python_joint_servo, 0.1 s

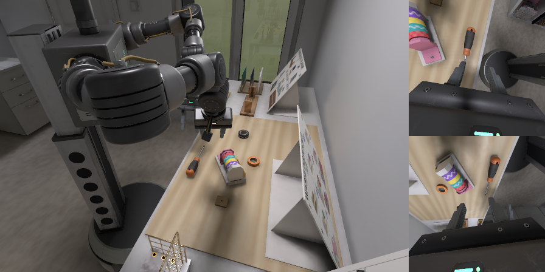R joints 124 63 -121 129 -56 18 -101, 422 -293 209, 7 42 -91, -98 18 0, 52. L joints 104 -5 -112 106 -35 10 -93, 362 -136 137, -20 -43 -88, -89 45 -1, 50. Torso joints 679. Base. Camera 295 -887 641, 13 80 -59, 98 -18 -2
right.servo_j([2.157, 1.108, -2.108, 2.247, -0.978, 0.305, -1.771])
right.gripper.move(0.052)
left.servo_j([1.823, -0.080, -1.959, 1.850, -0.616, 0.167, -1.619])
left.gripper.move(0.050)
torso.move(0.679)
base.move(0.000, 0.000, 0.000)

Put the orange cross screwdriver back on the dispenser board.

right.servo_j([2.156, 1.108, -2.109, 2.246, -0.977, 0.306, -1.772])
left.servo_j([1.886, -0.048, -1.901, 1.931, -0.640, 0.187, -1.551])
